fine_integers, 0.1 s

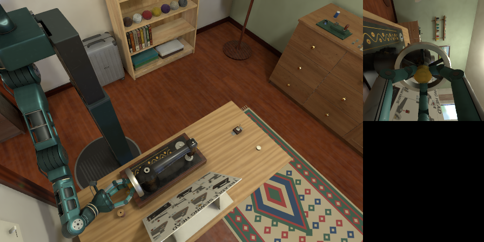R -34 501 201, -100 4 0, 2 58 81, 28, tips 0 -23 151, 19 11 151, -20 11 151. Base. Camera -30 830 1113, -35 -42 -84, -79 61 3
-3423,50073,20145,7123,-14605,-7734,2849,0,-2333,15125,1875,1082,15081,-1962,1133,15090,0,0,0

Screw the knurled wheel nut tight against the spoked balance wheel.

-3147,49920,19908,7122,-14600,-7726,35,0,-334,14126,-425,-317,13581,389,-268,13540,1,0,-1
